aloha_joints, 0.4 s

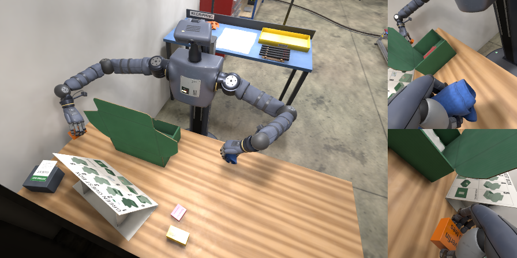R joints 67 78 -62 76 115 -68 -86, 548 -503 119, 33 -14 -93, 32 95 -2, 45, tips 16 18 124, 21 78 125, 4 78 126, -12 78 121, -28 74 110. L joints 57 76 -46 105 -61 90 113, 407 332 145, 0 2 -100, 12 99 2, 22, tips 15 -26 124, 21 -63 125, 4 -63 125, -13 -58 122, -27 -59 109. Torso joints 612. Base. Camera 970 329 962, -61 -21 -76, -35 93 2
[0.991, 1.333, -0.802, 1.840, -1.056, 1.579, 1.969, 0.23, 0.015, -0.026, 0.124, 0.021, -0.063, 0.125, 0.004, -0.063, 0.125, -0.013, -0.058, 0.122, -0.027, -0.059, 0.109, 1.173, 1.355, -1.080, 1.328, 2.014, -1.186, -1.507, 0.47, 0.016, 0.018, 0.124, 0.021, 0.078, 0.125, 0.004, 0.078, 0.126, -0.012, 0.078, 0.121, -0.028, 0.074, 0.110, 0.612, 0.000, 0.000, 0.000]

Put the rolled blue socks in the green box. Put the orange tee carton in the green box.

[1.085, 1.215, -0.794, 1.930, -1.100, 1.578, 2.216, 0.19, 0.015, -0.028, 0.125, 0.021, -0.062, 0.125, 0.004, -0.062, 0.125, -0.013, -0.058, 0.122, -0.027, -0.059, 0.109, 1.130, 1.543, -1.054, 1.522, 2.109, -1.185, -1.510, 0.31, 0.016, 0.031, 0.122, 0.021, 0.070, 0.124, 0.004, 0.073, 0.124, -0.012, 0.076, 0.121, -0.028, 0.075, 0.110, 0.612, 0.000, 0.000, 0.000]
